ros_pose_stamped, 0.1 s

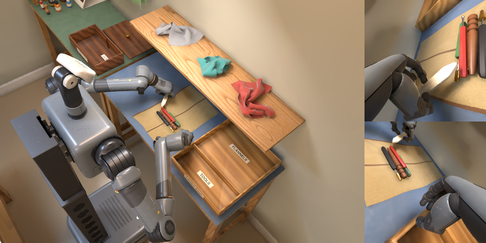R 423 -160 938, 1 -1 -100, 89 46 0, 23, tips 17 27 124, 25 67 125, 6 67 125, -14 67 121. L 576 158 889, 27 9 -96, -63 77 -10, 8, tips 17 -28 108, 25 -61 109, 6 -44 67, -13 -42 59. Base. Camera -111 -728 2259, 39 42 -82, 78 -62 5
right_pose: {position: {x: 0.4227, y: -0.1598, z: 0.9381}, orientation: {x: 0.519, y: 0.855, z: -0.001, w: 0.004}}
right_gripper: {position: 0.0233}
right_thumb: {thumb_x: 0.0166, thumb_y: 0.0270, thumb_z: 0.1236}
right_index: {index_x: 0.0253, index_y: 0.0668, index_z: 0.1251}
right_middle: {middle_x: 0.0056, middle_y: 0.0669, middle_z: 0.1246}
right_ring: {ring_x: -0.0144, ring_y: 0.0670, ring_z: 0.1207}
left_pose: {position: {x: 0.5764, y: 0.1579, z: 0.8886}, orientation: {x: -0.340, y: 0.929, z: -0.003, w: 0.144}}
left_gripper: {position: 0.0080}
left_thumb: {thumb_x: 0.0168, thumb_y: -0.0282, thumb_z: 0.1077}
left_index: {index_x: 0.0253, index_y: -0.0614, index_z: 0.1086}
left_middle: {middle_x: 0.0056, middle_y: -0.0439, middle_z: 0.0668}
left_ring: {ring_x: -0.0134, ring_y: -0.0416, ring_z: 0.0594}
base: {forward: 0.0000, left: 0.0000, turn_left: 0.000}

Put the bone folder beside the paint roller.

right_thumb: {thumb_x: 0.0166, thumb_y: 0.0267, thumb_z: 0.1236}
right_index: {index_x: 0.0251, index_y: 0.0672, index_z: 0.1250}
right_middle: {middle_x: 0.0056, middle_y: 0.0664, middle_z: 0.1245}
right_ring: {ring_x: -0.0148, ring_y: 0.0670, ring_z: 0.1207}
left_pose: {position: {x: 0.5604, y: 0.1438, z: 0.8909}, orientation: {x: -0.398, y: 0.905, z: 0.001, w: 0.148}}
left_gripper: {position: 0.0000}
left_thumb: {thumb_x: 0.0177, thumb_y: -0.0313, thumb_z: 0.1065}
left_index: {index_x: 0.0253, index_y: -0.0580, index_z: 0.1070}
left_middle: {middle_x: 0.0056, middle_y: -0.0439, middle_z: 0.0667}
left_ring: {ring_x: -0.0134, ring_y: -0.0416, ring_z: 0.0593}
